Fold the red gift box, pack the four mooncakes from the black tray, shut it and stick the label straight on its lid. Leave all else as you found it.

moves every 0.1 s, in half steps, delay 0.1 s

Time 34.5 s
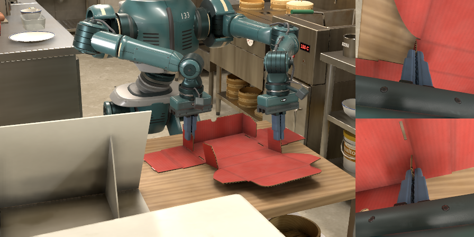C521 R508659626498600504411500455002e438589642 L569657620508599486411501454002e585603699

L492492515467500483500
L492494515467500483500
L492494515468500481500
L491496518469500482500
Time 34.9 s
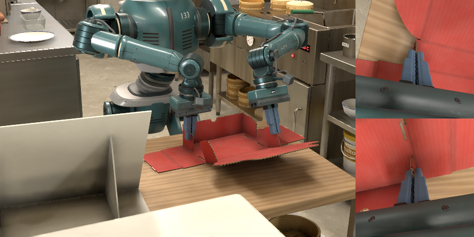C521 R508659626498600504411500455002e438589642 L567654623521590460411500454002e595601709

L491498518469500482500
L491500518469502482500
L491504518469502482500e510508515
L491506518469500482500
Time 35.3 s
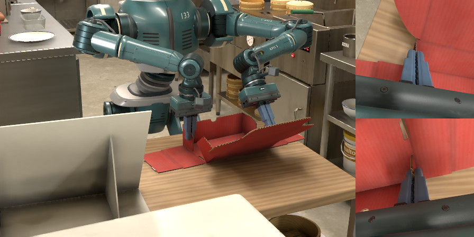C521 R507659626498600504411500455002e438589642 L565652627531572439411500454002e600602714

L491508518470500481500
L494508514478500487500
L498508505490500494500
hold
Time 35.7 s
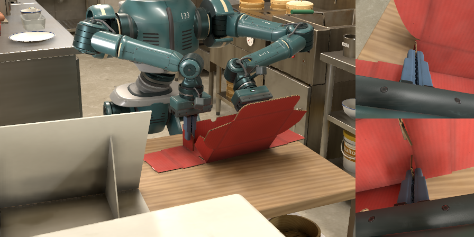C521 R507659626498600504411500455002e438589642 L563651630538554425411499454002e602606717

L502508499
hold
L501512502502500499504
L501516506
L498522514504498500500
L492526524510498502500
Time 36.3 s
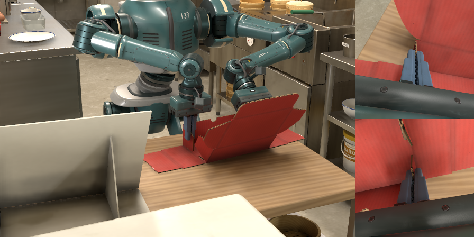C521 R507659626498600504411500455002e438589642 L563651631539552424411499454002e602606717

L488530529
L489532528511498504504
L488536524513500504500
L491538522513500504500
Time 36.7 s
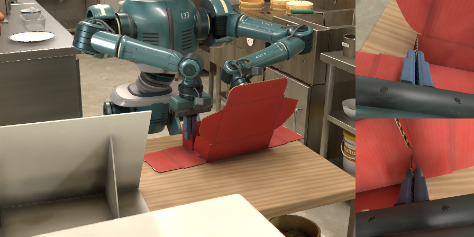C521 R507659626498600504411500455002e438589642 L560654635539554425412499453002e602608717

L495542516511500504500e496510497
L500546504510500502500e495508494
L506540495508498503500
L507536496
